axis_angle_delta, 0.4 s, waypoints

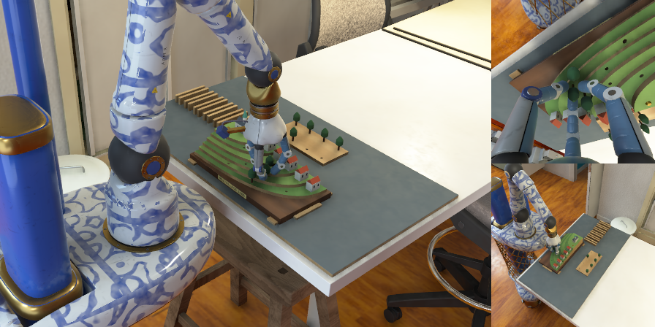R 364 -22 65, 8 -1 -100, 86 50 7, 19, tips 0 -17 147, 15 9 147, -16 9 147. Base. Camera -459 -866 864, 56 62 -55, 76 -65 4

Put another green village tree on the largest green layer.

position: 0.4 0.3 2.6; rotation: -0.01 -0.15 -0.99 0.3; gripper: 3.8; thumb: 0.0 -1.1 0.0; index: 0.8 0.4 0.0; middle: -0.7 0.5 0.0
base: 0.0 0.0 0.0
